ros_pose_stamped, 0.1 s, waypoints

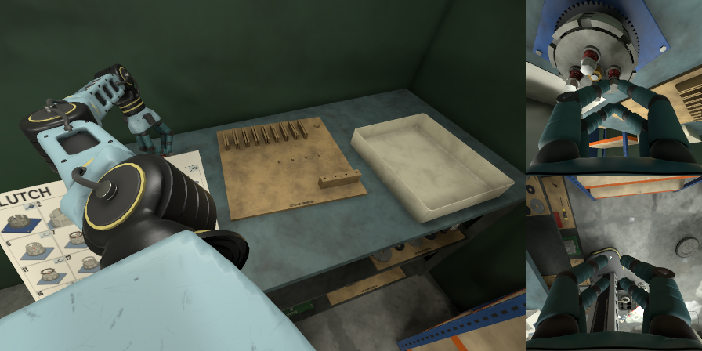R 434 -259 273, 0 0 -100, -30 -96 0, 15, tips 19 -16 131, 19 15 131, -19 16 131, -19 -16 131. L 124 704 121, 20 -34 -92, 87 49 1, 7, tips 19 11 130, 19 -12 131, -19 -5 128, -19 6 128. Base. Head 58 49. Camera 92 67 641, 34 56 -75, 85 -52 0
right_pose: {position: {x: 0.4337, y: -0.2591, z: 0.2734}, orientation: {x: 0.989, y: -0.150, z: 0.002, w: 0.001}}
right_gripper: {position: 0.0147}
right_thumb: {thumb_x: 0.0186, thumb_y: -0.0156, thumb_z: 0.1306}
right_index: {index_x: 0.0186, index_y: 0.0154, index_z: 0.1310}
right_middle: {middle_x: -0.0186, middle_y: 0.0158, middle_z: 0.1307}
right_ring: {ring_x: -0.0186, ring_y: -0.0156, ring_z: 0.1307}
left_pose: {position: {x: 0.1244, y: 0.7039, z: 0.1209}, orientation: {x: 0.495, y: 0.846, z: -0.098, w: 0.173}}
left_gripper: {position: 0.0066}
left_thumb: {thumb_x: 0.0187, thumb_y: 0.0110, thumb_z: 0.1300}
left_index: {index_x: 0.0186, index_y: -0.0117, index_z: 0.1306}
left_middle: {middle_x: -0.0186, middle_y: -0.0047, middle_z: 0.1277}
left_ring: {ring_x: -0.0186, ring_y: 0.0055, ring_z: 0.1278}
base: {forward: 0.0000, left: 0.0000, turn_left: 0.000}
head: {pan: 1.020, tilt: 0.850}

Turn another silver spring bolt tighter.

right_pose: {position: {x: 0.4341, y: -0.2581, z: 0.2736}, orientation: {x: 0.989, y: -0.149, z: 0.000, w: -0.002}}
right_thumb: {thumb_x: 0.0186, thumb_y: -0.0156, thumb_z: 0.1304}
right_index: {index_x: 0.0186, index_y: 0.0152, index_z: 0.1309}
right_ring: {ring_x: -0.0186, ring_y: -0.0153, ring_z: 0.1303}
left_pose: {position: {x: 0.1114, y: 0.7039, z: 0.1220}, orientation: {x: 0.819, y: 0.539, z: -0.165, w: 0.107}}
left_gripper: {position: 0.0000}
left_thumb: {thumb_x: 0.0187, thumb_y: -0.0070, thumb_z: 0.1208}
left_index: {index_x: 0.0186, index_y: 0.0170, index_z: 0.1136}
left_middle: {middle_x: -0.0186, middle_y: 0.0157, middle_z: 0.1142}
left_ring: {ring_x: -0.0186, ring_y: -0.0154, ring_z: 0.1148}
base: {forward: 0.0001, left: 0.0000, turn_left: -0.001}
head: {pan: 1.019, tilt: 0.850}
